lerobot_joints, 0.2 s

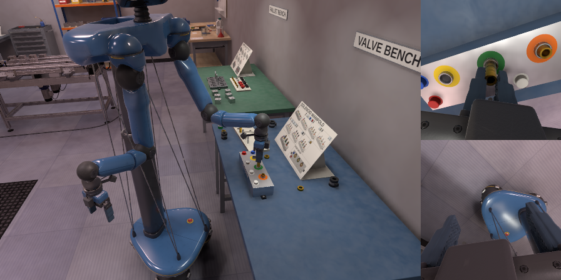R joints 97 -7 120 0 -113 0, 44 -514 114, 0 0 -100, -99 12 0, 94. L joints -15 25 79 0 -104 15, 566 87 114, -1 0 -100, 0 -100 0, 17. Torso joints 806. Base. Camera 798 -1105 959, -33 79 -52, 93 37 -3
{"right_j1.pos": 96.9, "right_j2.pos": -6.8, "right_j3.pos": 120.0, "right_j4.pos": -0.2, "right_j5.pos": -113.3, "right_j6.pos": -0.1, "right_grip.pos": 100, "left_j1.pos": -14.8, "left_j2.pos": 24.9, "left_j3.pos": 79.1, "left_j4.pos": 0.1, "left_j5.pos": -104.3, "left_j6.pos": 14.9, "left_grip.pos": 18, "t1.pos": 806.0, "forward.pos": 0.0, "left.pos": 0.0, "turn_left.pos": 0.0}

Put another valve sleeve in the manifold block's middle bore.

{"right_j1.pos": 96.9, "right_j2.pos": -6.8, "right_j3.pos": 120.0, "right_j4.pos": -0.2, "right_j5.pos": -113.3, "right_j6.pos": -0.1, "right_grip.pos": 100, "left_j1.pos": -14.8, "left_j2.pos": 24.6, "left_j3.pos": 77.1, "left_j4.pos": 0.1, "left_j5.pos": -102.0, "left_j6.pos": 14.9, "left_grip.pos": 0, "t1.pos": 806.0, "forward.pos": 0.0, "left.pos": 0.0, "turn_left.pos": 0.0}
